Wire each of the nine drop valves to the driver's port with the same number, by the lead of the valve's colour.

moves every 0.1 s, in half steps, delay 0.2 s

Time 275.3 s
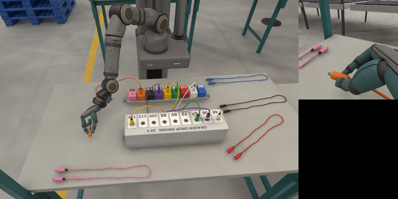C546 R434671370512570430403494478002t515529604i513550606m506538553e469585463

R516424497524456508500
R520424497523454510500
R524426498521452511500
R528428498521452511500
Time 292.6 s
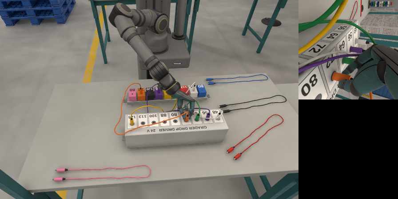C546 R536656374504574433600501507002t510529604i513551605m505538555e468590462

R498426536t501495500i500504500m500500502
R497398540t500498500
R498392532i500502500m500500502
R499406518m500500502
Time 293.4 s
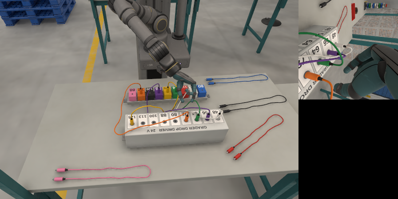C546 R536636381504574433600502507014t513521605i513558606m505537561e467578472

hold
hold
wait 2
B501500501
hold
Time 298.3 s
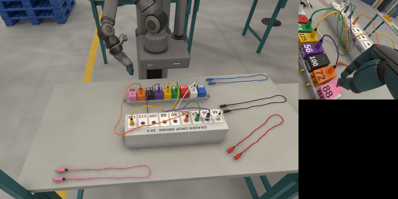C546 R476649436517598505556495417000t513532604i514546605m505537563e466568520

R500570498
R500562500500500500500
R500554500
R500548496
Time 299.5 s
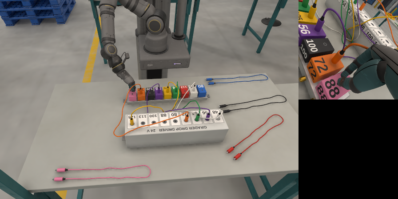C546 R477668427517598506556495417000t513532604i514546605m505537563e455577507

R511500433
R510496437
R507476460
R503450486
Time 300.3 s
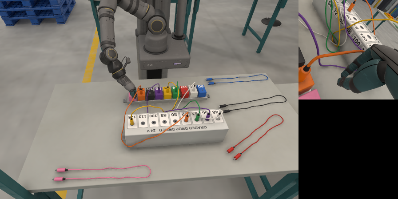C546 R479661413517598505556495417000t513532604i514546605m505537563e457575498

R500438504
hold
hold
R500496500
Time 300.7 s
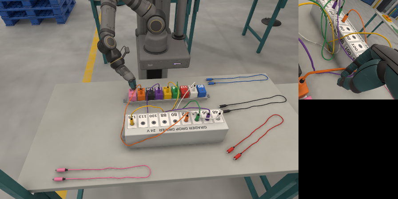C546 R479649414517598505556495417000t513532604i514546605m505537563e461570501

hold
hold
R500474500t500497500i500504500
R500448498t500491500i499509500
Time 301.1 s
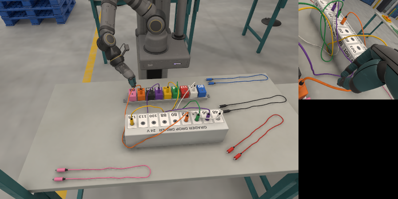C546 R479648414517598505556495417000t513532604i514546605m505537563e462570502

R500426498t500489500i499511500
R500422500
R500442500
hold
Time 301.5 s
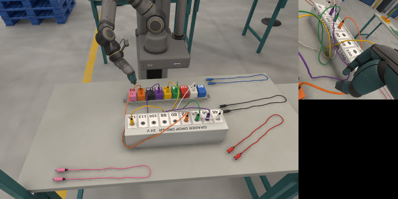C546 R479639414517598505556495417011t513523604i513556605m505537563e465566504

hold
R500496498
hold
hold
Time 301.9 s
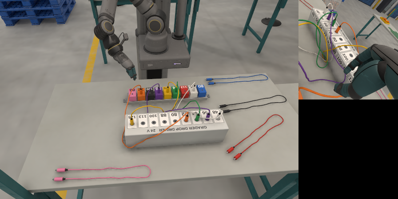C546 R479635414517598505556495417014t513521604i513558605m505537563e467565504

hold
B502493500
B505482500
B508468500
B510456500
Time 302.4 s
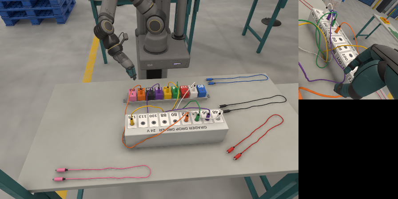C546 R477635413517598505556495417014t513521604i513558605m505537563e464565503

B513446499
B515440499
B516436499
B516435500
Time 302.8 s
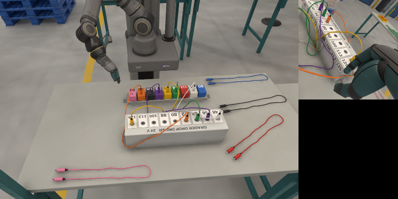C546 R456635407517598505556495417014t513521604i513558605m505537563e444565497

B516437500
B515443500
B512451499
B509461499
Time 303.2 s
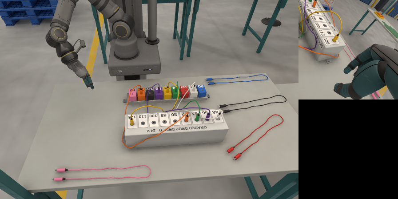C546 R431635399517598505556495417014t513521604i513558605m505537563e419565489

B506473500
B503487500
hold
hold
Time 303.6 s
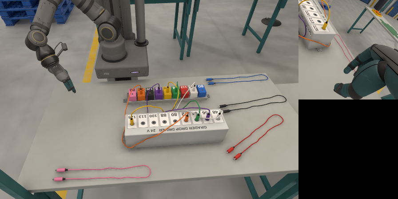C546 R419635395518598505556495417014t513521604i513558605m505537563e408565486

hold
hold
R500500472495506508500
R504498444491510515500
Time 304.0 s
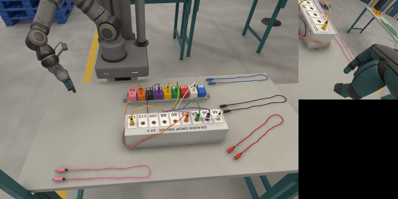C546 R419635395517598505556495417014t513521604i513558605m505537563e407565485

R509500406486518525500
R508500380484524533500
R512500362481526537500
R512498354479528541500
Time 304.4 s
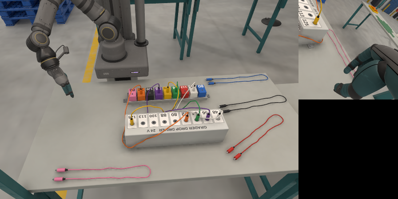C546 R420635384507600499550496413014t513521604i513558605m505537563e410563479

R512498350479528543500
R513502349481528545500
R513510349483528545500
R512524352483528547500
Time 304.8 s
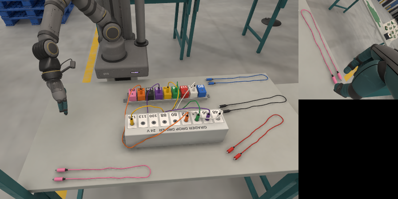C546 R420636362485599491537497407014t513521604i513558605m505537563e420562462

R514546361485528547500
R513568371487528547500
R514592389489528549500
R513610405489528549500
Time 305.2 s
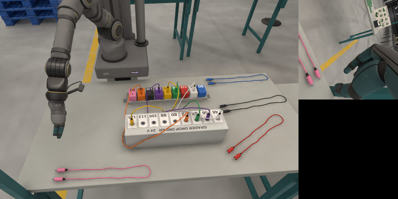C546 R421642340462592489523498403014t513521604i513558605m505537563e435569443

R512622421490526551500
R511626433493524550500
R511614451493518540500
R508598468494512528500
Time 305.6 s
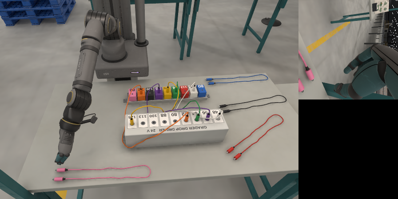C546 R421657328442581493511499401014t513521604i513558605m505537563e450583430

R505564484
R502536494
hold
hold
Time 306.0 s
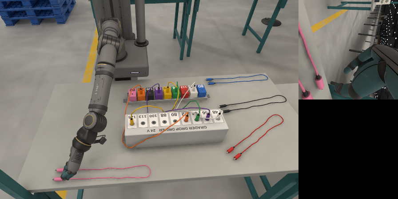C546 R422671323430571495504497400014t513521604i513558605m505537563e458606423

R498502500
hold
hold
R488514499502502502500t500503500i500498500
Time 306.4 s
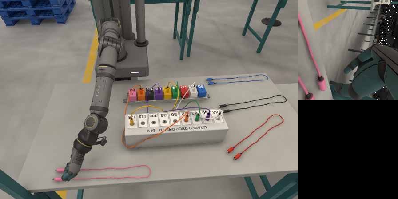C546 R422672323430571495504497400014t513521604i513558605m505537563e459606423

R476528500
R466542500t500509498i501492498m500500498
R462548499500502502500t500501500i500499500m500499500
R464548498t501506499i501494499m500500499
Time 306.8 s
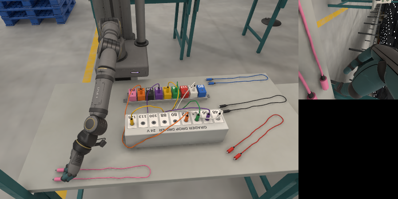C546 R420675323429570496503498400009t513525604i513555605m506537562e457610422

R466548498t500497501i500502501m500500501
R476540498t500503499i500497499m499500500
R486532501t499497501i499503501m500500501
R494520502
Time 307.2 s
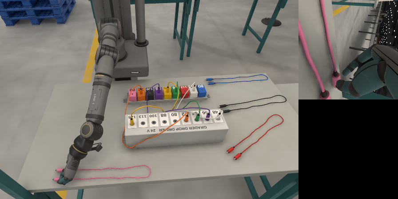C546 R414683322428570497503498400006t513527604i513552605m505537562e453617422

Rt500497501
R498508500
Rt502497500
hold
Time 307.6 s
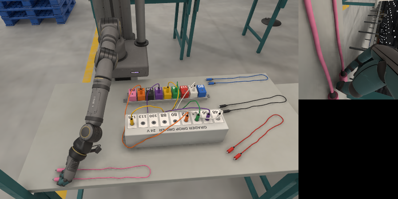C546 R414684322428570496503497400007t511526604i513554605m506537563e453619422

Rt502502500i500498500
Rt501504500i500496500
hold
Rt502504500i501495500
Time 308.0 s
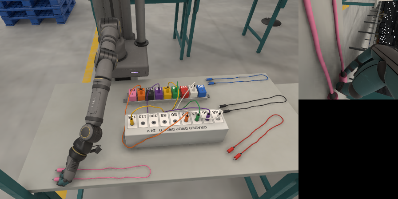C546 R414684322428570496503497400007t511526604i513552605m506537563e452619422

Rt501499500i500497500
Rt501506499i501492498m500500499
Rt502512496i502486495m500500497
Rt503517494i504482492
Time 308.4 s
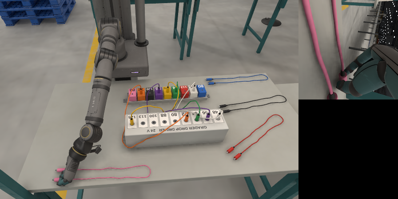C546 R414684322428570496503497400005t512527604i513551606m506537563e453619422

Rm500500497
Rt502516494i503481492m500500497
Rt502515495
Rm500500497
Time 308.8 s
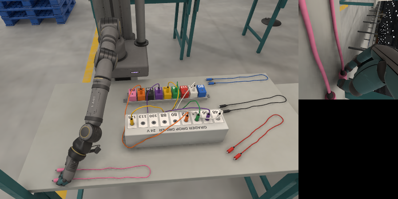C546 R414684322428569495503496400001t512530603i517550606m506537559e452619422

hold
R496502504
R496496504m500500498
R496482504
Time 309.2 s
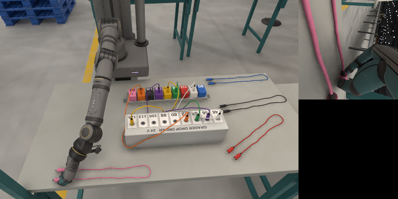C546 R414684322428570496503497400002t511530604i513550605m506537556e453620422

R498466502
R500452502t503514495i502485494m500501498
R500446502t503509497i502490497
R500458502t502507498i501492498
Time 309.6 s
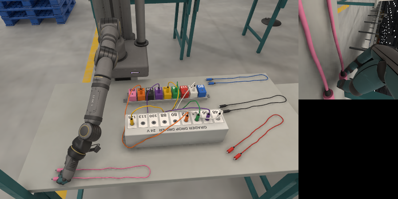C546 R414682322428570496503498400002t511529604i513550605m506537555e453617422

hold
Ri501491497
hold
hold
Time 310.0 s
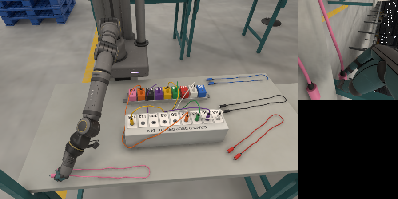C546 R414676322428570496503498400003t512528604i513550606m506538553e454611422

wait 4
R498498502
hold
hold
hold
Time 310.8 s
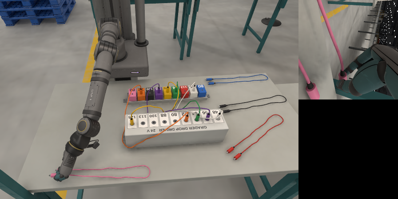C546 R414675323428570496503498400003t512528604i513550605m506538553e454611422

R502476504502500500500
R503450510504502500500
R510418525510508499500
R515398541516514497500
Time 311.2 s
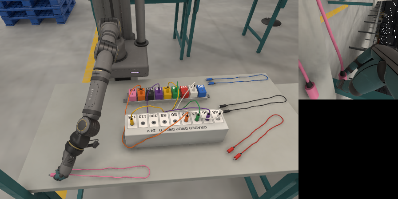C546 R414673323428570497503498400003t512528604i513550605m506538553e455608422

R522392560521518493500e500394530
R529394574523520494500t501510497i502490497
R532400586523520492500t501512496i502488496
R536406593523522490500t501514495i502486495
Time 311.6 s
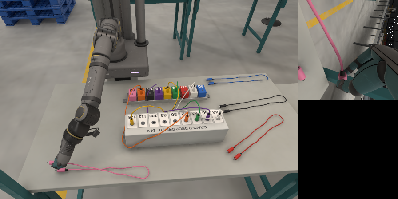C546 R417658331430571509495507400003t512528604i513550605m506538553e455593426

R537412599521524487500t501515495i502485494
R541418601519526487500t502517494i503483493
R547424603517528485500i503482493
R555430602515530485500
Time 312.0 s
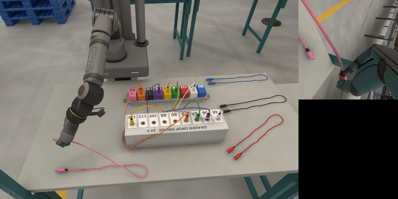C546 R423644346436573524484518403003t512529604i513549605m506538553e457578434

R565438601511532481500
R573444597507532480500
R584452592504534478500
R590458588502538478500
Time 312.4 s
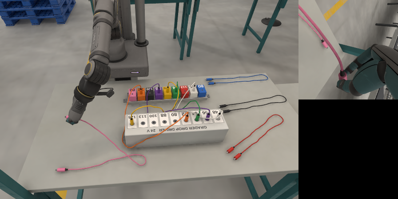C546 R432634361448577537472526408003t512529604i513549606m506538553e458568444

R599468581498540476500
R605474575494542476500
R609482570488544475500
R612488564484544477500
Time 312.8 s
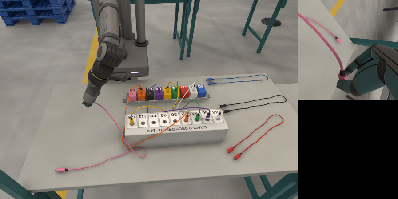C546 R448629374466583545457529414003t512529604i513549606m506538553e460562452

R610494556481544479500
R609498550479544479500t502515495i502485494
R606502539475544480500t502510497i502491497
R604506533473544482500t501508498i501492498
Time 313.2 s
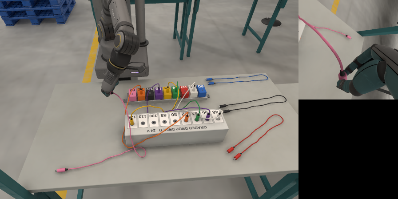C546 R463627383484589543444527422003t512529604i513549606m506538553e462559457

R601508523471542484500
R599512513471540486500t501508498i501491497
R596516501469540488500
R593518488467538490500
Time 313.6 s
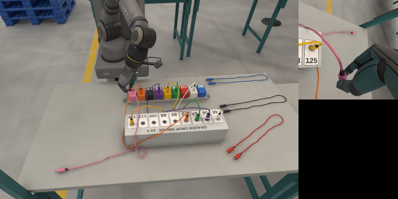C546 R482629387503596529428522434003t512528604i513550606m506538553e465558461

R586522476466538492500
R581524465465538492500
R571528457464536494500t502510497
R567532453464536496500t502511496i502489496
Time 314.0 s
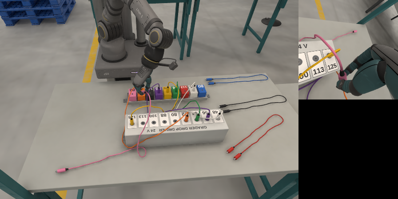C546 R495632385510599513418516445003t512528605i513550606m506538553e470560460

R562536450464534498500t502513495i502487495
R560540450464534500500t502514495i503486494
R555546454462532501500t502516495i503484494
R549554457464530503500t502518494i503483493
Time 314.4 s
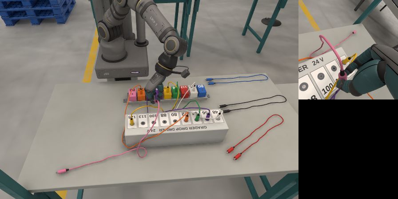C546 R506637377513599492409509460003t512528604i513549606m506538553e478566456

R536558466472524504500
R526556478482516501500
R513540487490508499500
R504524494t502514495i502485494
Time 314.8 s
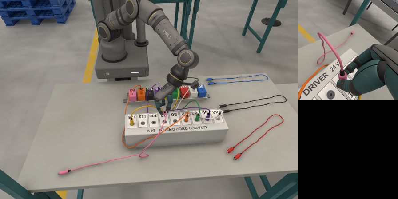C546 R514646370508596472403501475002t512529604i514549606m506538553e489579452

Rt501509497i501490497
Rt501507498i501492498
hold
hold
